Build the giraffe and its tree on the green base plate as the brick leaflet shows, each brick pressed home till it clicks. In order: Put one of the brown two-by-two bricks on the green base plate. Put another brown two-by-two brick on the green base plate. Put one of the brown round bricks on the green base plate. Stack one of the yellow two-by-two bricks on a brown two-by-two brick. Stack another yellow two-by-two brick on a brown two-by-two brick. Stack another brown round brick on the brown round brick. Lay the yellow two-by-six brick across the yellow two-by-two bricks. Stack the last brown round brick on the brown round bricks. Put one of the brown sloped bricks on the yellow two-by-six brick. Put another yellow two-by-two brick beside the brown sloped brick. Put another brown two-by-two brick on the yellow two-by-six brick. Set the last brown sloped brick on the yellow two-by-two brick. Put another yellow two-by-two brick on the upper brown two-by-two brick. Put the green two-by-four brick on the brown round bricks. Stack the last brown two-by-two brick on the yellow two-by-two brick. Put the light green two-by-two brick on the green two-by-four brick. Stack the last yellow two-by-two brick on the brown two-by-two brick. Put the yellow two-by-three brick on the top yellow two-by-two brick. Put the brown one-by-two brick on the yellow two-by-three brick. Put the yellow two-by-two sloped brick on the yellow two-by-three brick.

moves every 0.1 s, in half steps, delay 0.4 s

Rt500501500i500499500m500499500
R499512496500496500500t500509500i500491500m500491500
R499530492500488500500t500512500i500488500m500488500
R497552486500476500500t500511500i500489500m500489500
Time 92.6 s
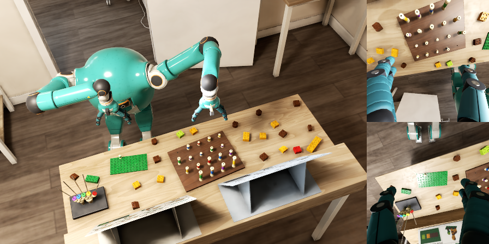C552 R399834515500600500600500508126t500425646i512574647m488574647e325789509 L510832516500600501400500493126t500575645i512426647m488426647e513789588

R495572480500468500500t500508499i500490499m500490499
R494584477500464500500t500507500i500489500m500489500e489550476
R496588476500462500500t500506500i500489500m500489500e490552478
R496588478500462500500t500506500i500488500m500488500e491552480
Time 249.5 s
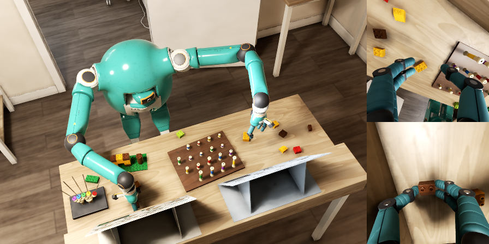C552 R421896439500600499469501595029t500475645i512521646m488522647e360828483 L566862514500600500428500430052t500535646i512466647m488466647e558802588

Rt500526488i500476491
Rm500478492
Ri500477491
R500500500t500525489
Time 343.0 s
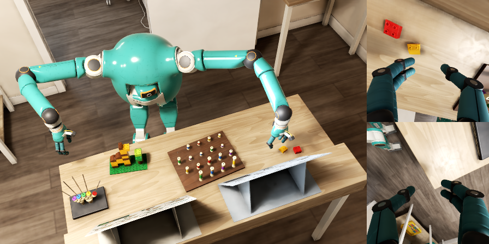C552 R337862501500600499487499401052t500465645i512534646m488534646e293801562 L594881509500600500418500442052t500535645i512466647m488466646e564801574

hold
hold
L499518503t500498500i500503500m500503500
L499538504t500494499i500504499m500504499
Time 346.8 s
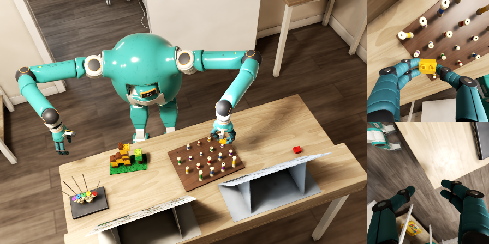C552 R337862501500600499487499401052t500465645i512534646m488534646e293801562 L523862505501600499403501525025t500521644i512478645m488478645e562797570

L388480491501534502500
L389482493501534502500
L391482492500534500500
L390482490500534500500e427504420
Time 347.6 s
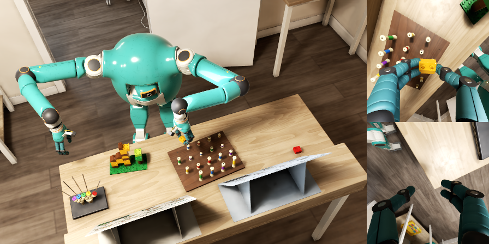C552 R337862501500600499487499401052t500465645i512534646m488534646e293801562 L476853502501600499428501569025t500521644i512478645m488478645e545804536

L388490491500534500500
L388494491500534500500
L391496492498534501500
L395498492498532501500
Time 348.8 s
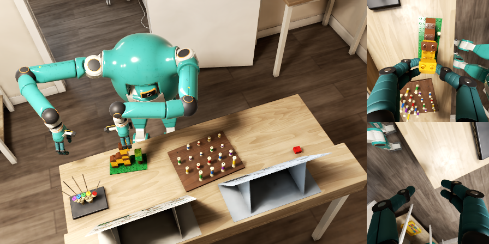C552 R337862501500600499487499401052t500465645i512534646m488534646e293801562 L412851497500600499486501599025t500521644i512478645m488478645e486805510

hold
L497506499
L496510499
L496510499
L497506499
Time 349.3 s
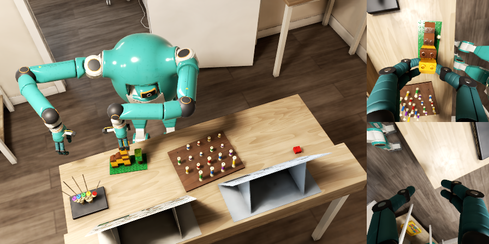C552 R337862501500600499487499401052t500465645i512534646m488534646e293801562 L410853497499600498486502599025t500521644i512478645m488478645e484806510

L500506500
L500506500
L500512500
L500518500
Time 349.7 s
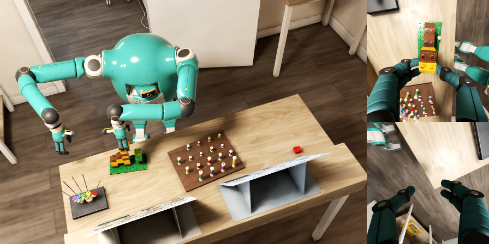C552 R337862501500600499487499401052t500465645i512534646m488534646e293801562 L410854497499600498486502599025t500521644i512478645m488478645e483807510

L500522500
L500524500
hold
hold
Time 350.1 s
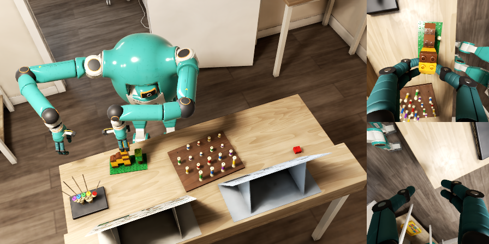C552 R337862501500600499487499401052t500465645i512534646m488534646e293801562 L410855497499600498486502599025t500520643i512478645m488478645e483807510

L500510500t500479491i500518494m500518494
L500502500t500493498i500506499m500506499
L500500500t500501500i500499500m500499500
Lt500502500i500498500m500498500
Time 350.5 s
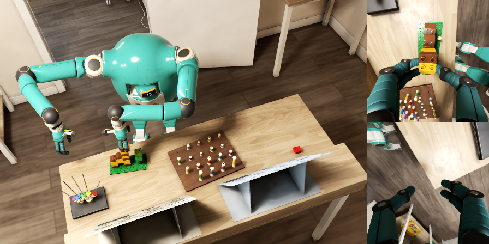C552 R337862501500600499487499401052t500465645i512534646m488534646e293801562 L410856497499600497486502599025t500520643i512478645m488478645e483808510

Lt500502500i500497500m500497500
Lt500503500i500496500m500496500
Lt500507501i500494501m500495501
hold
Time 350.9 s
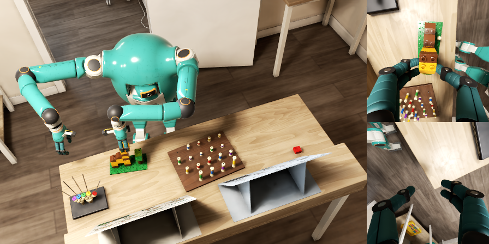C552 R337862501500600499487499401052t500465645i512534646m488534646e293801562 L410856497499600498486502599028t500522644i512477646m488477646e483807510

Lt500505501
L500498500t500503501m500498500
L506486500
L519470500t500505501i500496500m500495500
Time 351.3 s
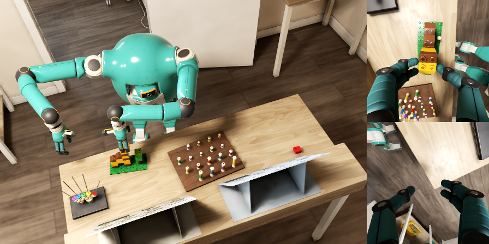C552 R337862501500600499487499401052t500465645i512534646m488534646e293801562 L410856497499600498486502599038t500527644i512472646m488472646e483808510

L542460500t500508500i500492500m500492500
L566460502
L585464502
L596470502e591480517
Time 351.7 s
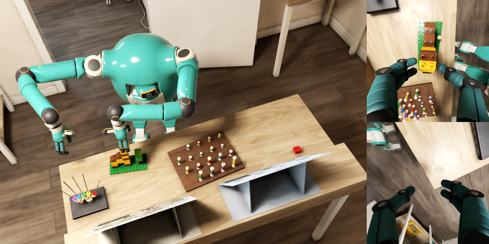C552 R337862501500600499487499401052t500465645i512534646m488534646e293801562 L411854497499600498486502599044t500531645i512470647m488470646e484807510

L599474503e593484522
L599480503
L588486503
L575490501
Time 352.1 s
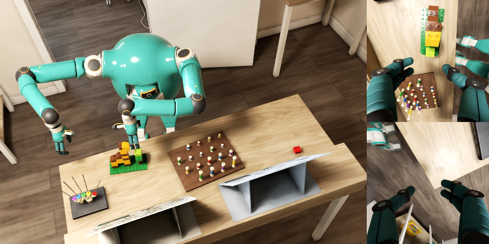C552 R337862501500600499487499401052t500465645i512534646m488534646e293801562 L426846497499600498486502599058t500538645i512463647m488463646e496803511

L554494502
L534496501
L517498500
hold
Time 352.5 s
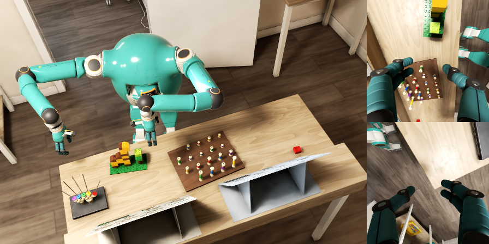C552 R337862501500600499487499401052t500465645i512534646m488534646e293801562 L446841498499600498486502599059t500539645i512463647m488463646e515801516

hold
hold
hold
hold
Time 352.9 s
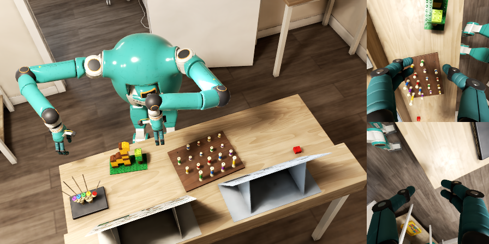C552 R337862501500600499487499401052t500465645i512534646m488534646e293801562 L452841498499600498486502599059t500539645i512463647m488463646e522801519

hold
hold
hold
hold
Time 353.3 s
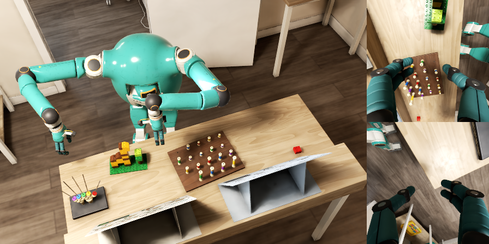C552 R337862501500600499487499401052t500465645i512534646m488534646e293801562 L452841498499600498486502599059t500539645i512463647m488463646e522801519

hold
hold
hold
hold
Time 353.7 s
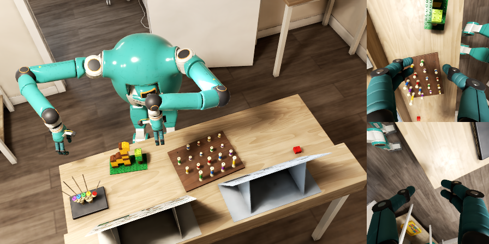C552 R337862501500600499487499401052t500465645i512534646m488534646e293801562 L452841498499600498486502599059t500539645i512463647m488463646e522801519

done
